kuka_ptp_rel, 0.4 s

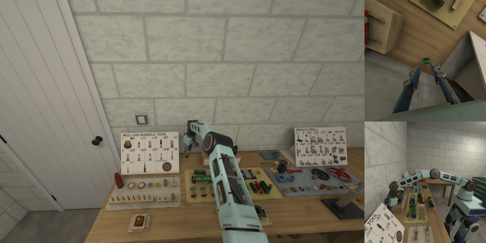R joints 5 72 23 43 -21 56 -33, 769 63 74, 19 9 -98, -68 73 -7, 36. Torso joints 451. Base. Camera 11 132 759, 88 -3 -48, -3 -100 0

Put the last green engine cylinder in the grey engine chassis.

PTP_REL {A1 -0.17, A2 0.89, A3 -0.03, A4 -0.98, A5 0.00, A6 0.09, A7 -0.33}
